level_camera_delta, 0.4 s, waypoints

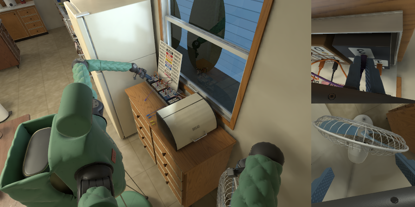R 271 713 282, 0 100 0, -29 0 96, 110. L -153 1072 1524, 72 69 5, -7 0 100, 10. Base. Camera 1142, -6 68 73, 100 9 0

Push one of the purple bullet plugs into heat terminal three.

R500500499500500500500 L500501499500500500514 B500500500
